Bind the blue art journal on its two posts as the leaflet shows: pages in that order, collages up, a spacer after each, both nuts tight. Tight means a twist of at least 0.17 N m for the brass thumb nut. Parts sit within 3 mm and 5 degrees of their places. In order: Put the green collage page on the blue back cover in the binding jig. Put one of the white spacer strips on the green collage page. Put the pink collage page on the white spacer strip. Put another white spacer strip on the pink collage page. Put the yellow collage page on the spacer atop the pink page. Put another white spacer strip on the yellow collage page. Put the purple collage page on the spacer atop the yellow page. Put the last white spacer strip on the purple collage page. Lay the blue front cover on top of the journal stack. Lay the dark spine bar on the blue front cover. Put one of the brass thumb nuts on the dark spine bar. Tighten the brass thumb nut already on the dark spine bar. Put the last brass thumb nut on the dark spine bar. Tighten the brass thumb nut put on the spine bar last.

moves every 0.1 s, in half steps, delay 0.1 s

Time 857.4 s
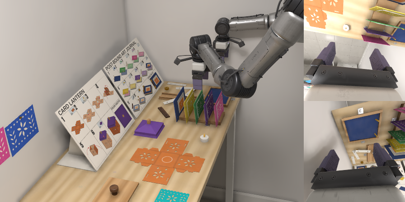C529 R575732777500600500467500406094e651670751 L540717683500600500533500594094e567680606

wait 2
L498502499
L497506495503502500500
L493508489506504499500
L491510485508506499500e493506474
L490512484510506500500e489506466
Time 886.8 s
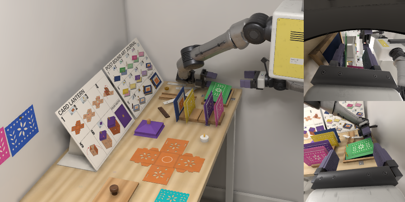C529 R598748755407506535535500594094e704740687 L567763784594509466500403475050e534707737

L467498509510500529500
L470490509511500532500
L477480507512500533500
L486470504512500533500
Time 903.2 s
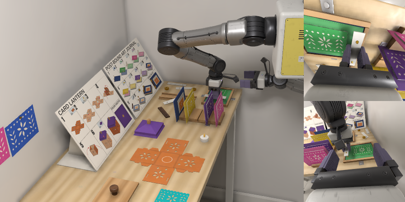C529 R597748755406506535535500594094e710749696 L564772752500600500466500406021e508679715

L500528500
L501528498
L500520500500500500510
L499508502500500500509
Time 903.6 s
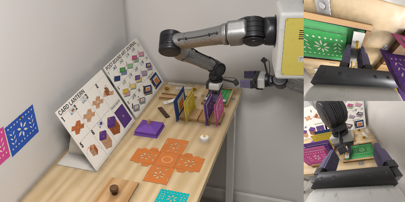C529 R597748755406506535535500594094e710749696 L564777752500600500466500406021e509681717

L500502500
L500500500
L500496500
L500476500
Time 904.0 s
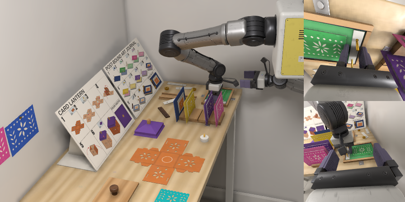C529 R597748755406506535535500594094e710749696 L564777752500600500466500406030e509681717

L500456500
L500444497500490500500
L501442493498480499500
L503454490498472499500
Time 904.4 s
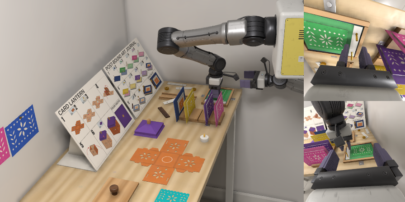C529 R597748755406506535535500594094e710749696 L564766751500600499473500404030e507676713

L506468487498468499500
L506474487498466499500
L504474485496464499500
L504474485496464499500
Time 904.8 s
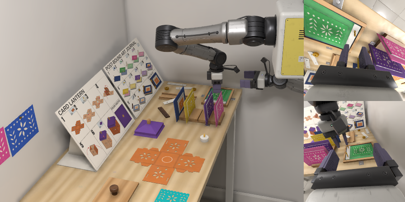C529 R597748755406506535535500594094e710749696 L565759748501600498499498400030e505672710

L504474488498464499500
L504474485498464499500
L504476485497466497500
L504478485497466497500
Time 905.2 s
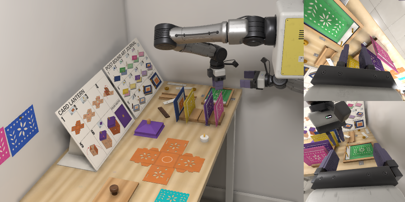C529 R597748755406506535535500594094e710749696 L566753745503600497526496403030e504669707

L504478488498464499500
L506482487498464499500
L504486485497464497500
L504488485496466499500
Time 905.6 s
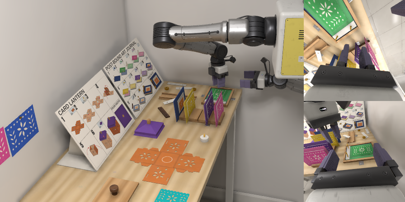C529 R597748755406506535535500594094e710749696 L567749742505600496551494414030e503667704

L504490488497466500500
L504492488498464499500
L506492487497464497500
L504494485497464497500
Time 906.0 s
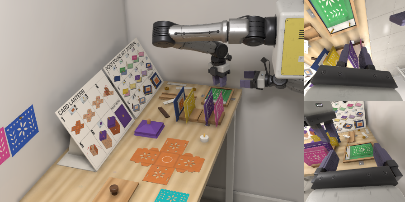C529 R597748755406506535535500594094e710749696 L568747739507600496572492431030e502665703

L504494485498464499500
L504494485498466499500
L504494488497466497500
L504494488496468499500
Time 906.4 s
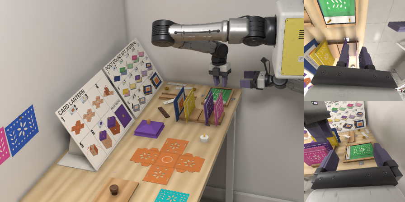C529 R597748755406506535535500594094e710749696 L569746736509599496588490453030e502663701

L503498487497472500500
L500510490500482500500
L499520492500492500500
L499516494
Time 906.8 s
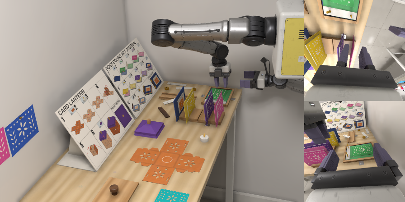C529 R597748755406506535535500594094e710749696 L569748734510599496594490467030e502663700

hold
hold
hold
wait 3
L499516492
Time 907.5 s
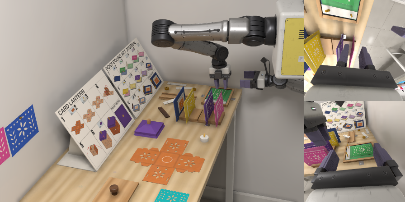C529 R597748755406506535535500594094e710749696 L569749733510599496594490467030e502663700

L498532483
L498542478
L496542476
L496534479
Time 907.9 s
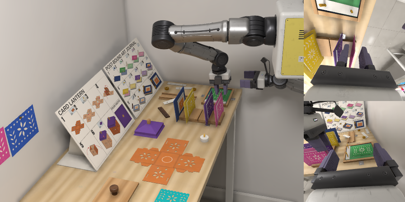C529 R597748755406506535535500594094e710749696 L568757729510599496594490467030e502666701

L498522486
L499510494
hold
hold
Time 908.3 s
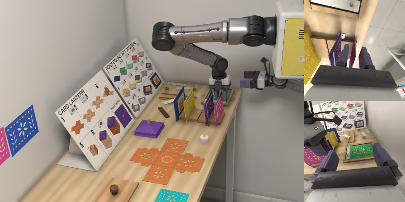C529 R597748755406506535535500594094e710749696 L568760727510599496594490467030e502667702

L500500500500500500470
hold
hold
hold
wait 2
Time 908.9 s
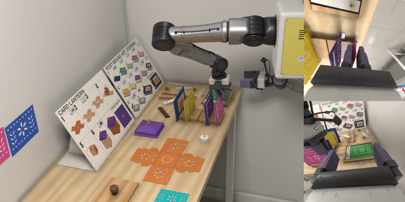C529 R597748755406506535535500594094e710749696 L568760727510599496594490467007e502667702

hold
hold
L498488506
L497466516
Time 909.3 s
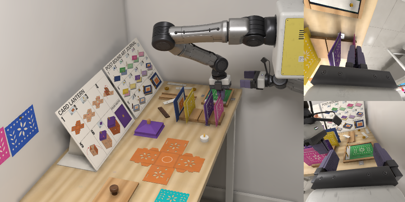C529 R597748755406506535535500594094e710749696 L569760727510599496594489467004e502667702

L502442532
L505428551
L514424565
L519424572
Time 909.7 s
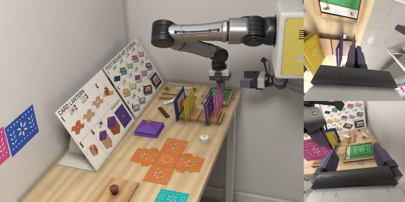C529 R597748755406506535535500594094e710749696 L569746736509599497594490467004e502663701

L520424578
L520426580500500497500
L518440579497500487500
L514466573494502475500e506502528
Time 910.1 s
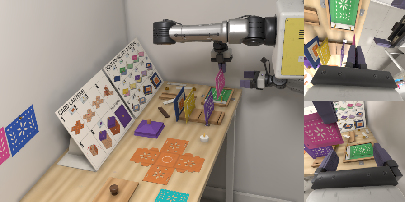C529 R597748755406506535535500594094e710749696 L574730752512599496593488467004e504666709

L509488566494504467500
L505500561493504464500
L506506553492504462500
L504504552493504464500
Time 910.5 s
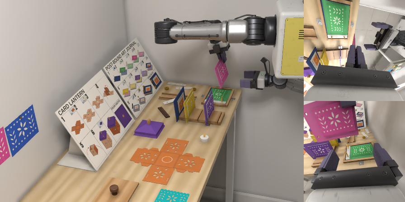C529 R597748755406506535535500594094e710749696 L576728766536593490586463466004e505667713

L503504554493504464500
L503506551492504462500
L502512542490504464500
L499520533492504465500
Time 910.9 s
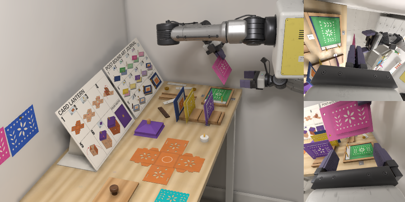C529 R597748755406506535535500594094e710749696 L576729778560578483571438466004e508672719

L494530523493504464500
L492540514492504462500
L489544507492504462500
L489546504492504462500
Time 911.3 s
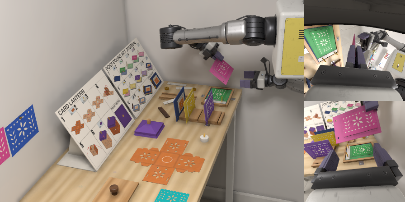C529 R597748755406506535535500594094e710749696 L575736782578558476550419469004e512680723

L487548503490504464500
L487548503490504464500e530550527
L489546504493504464500e537558524
L488544506493504464500e545574521
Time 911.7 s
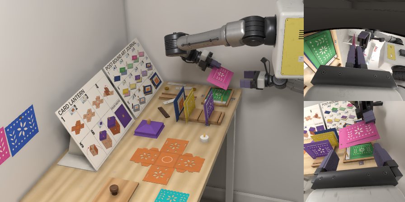C529 R597748755406506535535500594094e710749696 L572746783590532471524407473004e518692728

L487544503491504467500e553582517
L489542504491504470500e559578519
L493538502493502477500e555564518
L497534500497502487500e543544514
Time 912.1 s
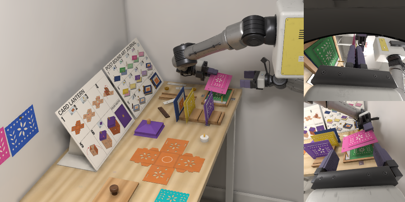C529 R597749755406506535535500594094e710749696 L569756784594507467500402478004e530708732

L498522499498502496500
L500510500
L499502502
hold
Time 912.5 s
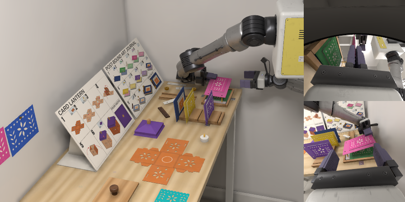C529 R597748755406506535535500594094e710749696 L569760784594503466496402479004e534711733

hold
hold
L500502503
L501502506
hold
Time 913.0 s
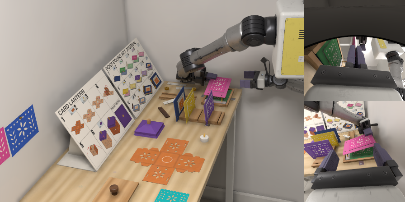C529 R597748755406506535535500594094e710749696 L569760785594503466496402479004e535711734

L499502502
L500506500
L500508500
L500510500
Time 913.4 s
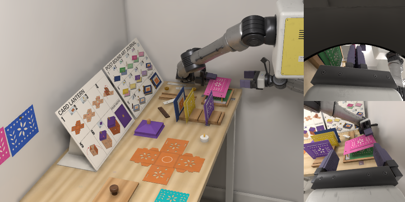C529 R597748755406506535535500594094e710749696 L569761785594503466496402480004e536712735

L500514500
L501518498
L501518498
L500516497
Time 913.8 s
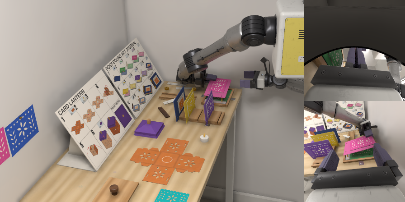C529 R597748755406506535535500594094e710749696 L569763785594501466495402483004e539714736

hold
L501508496
hold
hold
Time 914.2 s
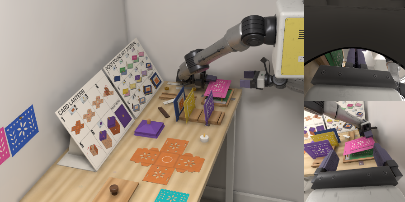C529 R597748755406506535535500594094e710749696 L569763785594501466495401484004e540714736

L503496497512500502500
L503484497
L500478497510500500500
L497480500506498499500
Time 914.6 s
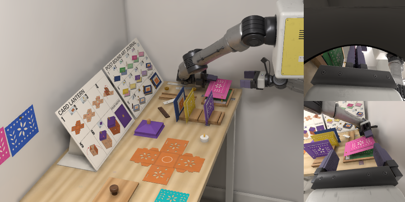C529 R597749754406506535535500594094e710749696 L569761785594504467496402478004e535712734

hold
L501498498
hold
hold
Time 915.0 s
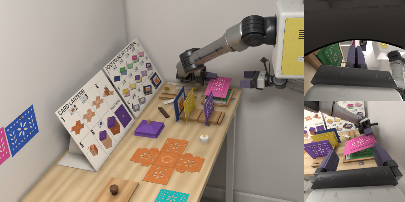C529 R597748755406506535535500594094e710749696 L569759785594504467496403476004e534711733

hold
hold
hold
L499500502496500499500
hold
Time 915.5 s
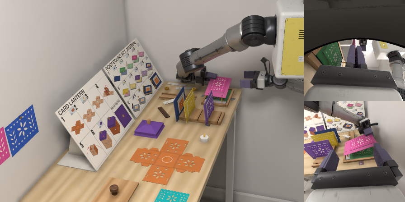C529 R597748755406506535535500594094e710749696 L569759785594504467496403477004e534712733

L500500500496502499500
hold
L502500501500500500500
hold
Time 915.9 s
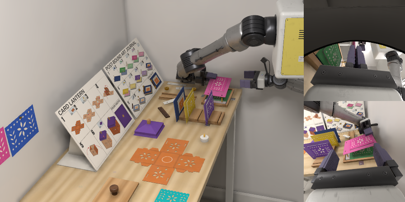C529 R597748755406506535535500594094e710749696 L569759785594502467495402479004e535712734

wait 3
L500502500
L500504500
L500506500
L500508500
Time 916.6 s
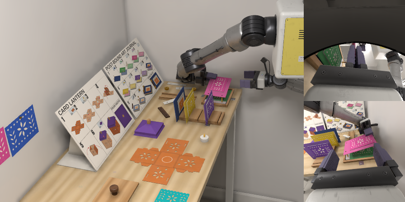C529 R597748755406506535535500594094e710749696 L569760785594503467495402479004e535712734

L500510500
L500512500
L500514500
L500514500
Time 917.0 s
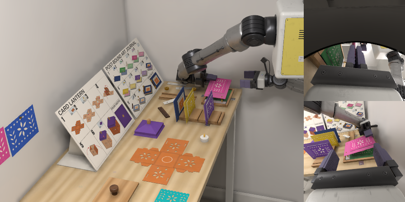C529 R597748755406506535535500594094e710749696 L569762785594503467495402479004e538714735

L500510500
L500504500
hold
hold
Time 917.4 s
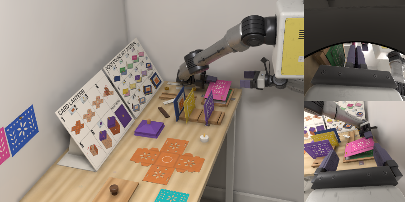C529 R597748755406506535535500594094e710749696 L569764785594503467495402479004e539715736

L500500500500500500540
L500500500500500500540
L500500500500500500540
L500500500500500500540
L500500500500500500540
L500500500500500500535
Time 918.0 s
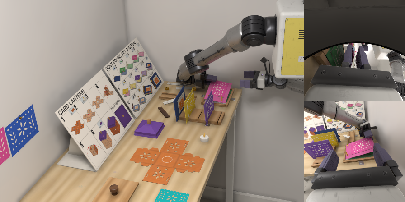C529 R597748755406506535535500594094e710749696 L569764785594503467495402479024e539715736

hold
hold
hold
hold
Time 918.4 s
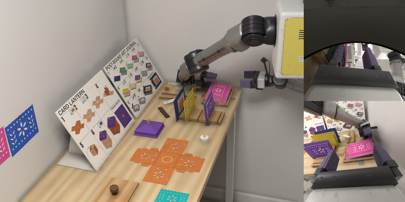C529 R597748755406506535535500594094e710749696 L569764785594503467495402479050e539715736

L496500502502500504500
L486500504504500511500
L474500507506500521500
L463500511511500532500
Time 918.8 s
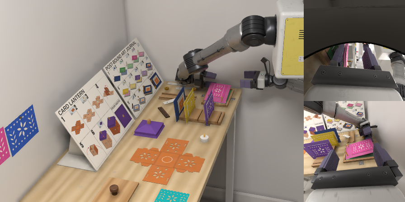C529 R597748755406506535535500594094e710749696 L566764786594511467504403476050e537712735

L466492511512500536500
L477476507512500536500
L485464503514500534500
L486460502515502535500
